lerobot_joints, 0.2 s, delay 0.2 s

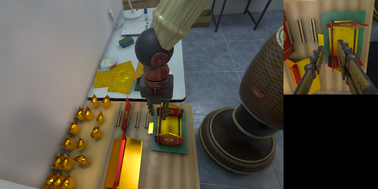R joints 0 27 31 85 0 36 -69, 632 0 140, 1 0 -100, -93 37 0, 30. Torso joints 264. Base. Camera 691 246 605, -3 -59 -80, -96 23 -13
{"j1.pos": 0.2, "j2.pos": 27.0, "j3.pos": 31.3, "j4.pos": 84.8, "j5.pos": 0.5, "j6.pos": 36.2, "j7.pos": -68.9, "grip.pos": 23, "t1.pos": 263.8, "forward.pos": 0.0, "left.pos": 0.0, "turn_left.pos": 0.0}

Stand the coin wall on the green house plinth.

{"j1.pos": 4.3, "j2.pos": 35.9, "j3.pos": 26.0, "j4.pos": 73.2, "j5.pos": 0.4, "j6.pos": 44.5, "j7.pos": -73.7, "grip.pos": 23, "t1.pos": 263.7, "forward.pos": 0.2, "left.pos": 0.0, "turn_left.pos": 0.0}
